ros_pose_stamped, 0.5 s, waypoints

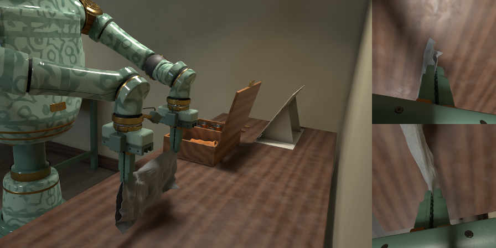R 493 -124 182, 0 -1 -100, 100 -1 0, 2. L 491 118 182, -1 -2 -100, 100 1 -1, 2. Base. Camera 903 -681 516, -41 87 -28, 89 45 7
right_pose: {position: {x: 0.4926, y: -0.1236, z: 0.1823}, orientation: {x: 0.712, y: 0.702, z: -0.004, w: 0.001}}
right_gripper: {position: 0.0022}
left_pose: {position: {x: 0.4912, y: 0.1180, z: 0.1818}, orientation: {x: 0.705, y: 0.709, z: -0.007, w: 0.004}}
left_gripper: {position: 0.0024}
base: {forward: 0.0000, left: 0.0000, turn_left: 0.000}

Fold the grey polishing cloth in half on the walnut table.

right_pose: {position: {x: 0.5057, y: -0.1238, z: 0.1603}, orientation: {x: 0.712, y: 0.702, z: -0.004, w: 0.001}}
left_pose: {position: {x: 0.5043, y: 0.1178, z: 0.1591}, orientation: {x: 0.705, y: 0.709, z: -0.007, w: 0.004}}
left_gripper: {position: 0.0027}
